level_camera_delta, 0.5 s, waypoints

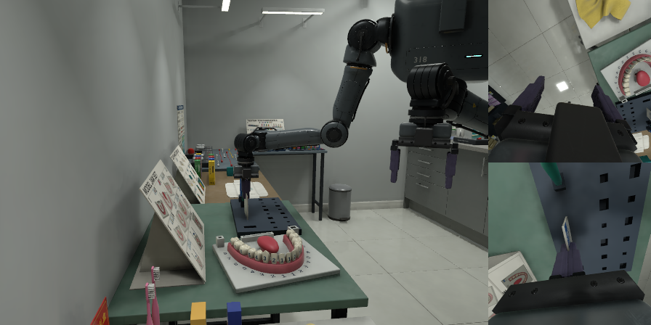R 5 359 1241, 0 100 0, 99 0 10, 4. L 385 168 695, 0 100 0, -86 0 51, 94. Base. Camera 467, 0 18 98, 100 1 0

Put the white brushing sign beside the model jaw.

R501456495500503501497 B500500500
